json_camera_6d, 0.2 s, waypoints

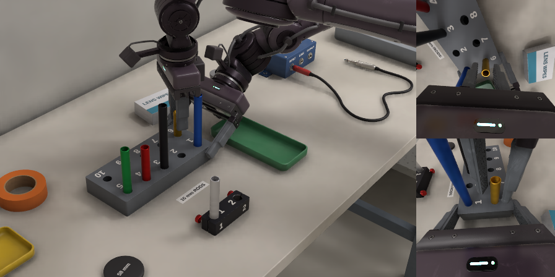R -35 2 1235, -56 80 -23, -76 -38 53, 100. L -53 -38 1213, -1 82 57, -33 -54 77, 30. Camera 728, 2 -82 -57
{"right": {"position": [-0.035, 0.002, 1.235], "rotation": [-0.332, -0.469, -0.818, -0.761, -0.379, 0.526], "gripper": 0.100}, "left": {"position": [-0.053, -0.038, 1.213], "rotation": [-0.943, 0.185, -0.276, -0.332, -0.542, 0.772], "gripper": 0.030}}

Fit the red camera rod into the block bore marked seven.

{"right": {"position": [-0.035, 0.001, 1.234], "rotation": [-0.331, -0.471, -0.818, -0.761, -0.378, 0.526], "gripper": 0.090}, "left": {"position": [-0.056, -0.039, 1.211], "rotation": [-0.943, 0.185, -0.277, -0.333, -0.542, 0.771], "gripper": 0.030}}
